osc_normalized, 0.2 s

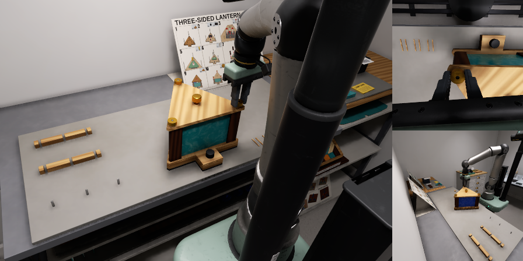R 350 -115 191, 0 0 -100, -10 100 0, 24. Base. Camera -210 366 660, 66 -40 -63, -48 -88 6

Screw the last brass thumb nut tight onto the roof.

[0.000, 0.000, 0.000, 0.000, 0.000, -0.051, 0.74, 0.000, 0.000, 0.000]
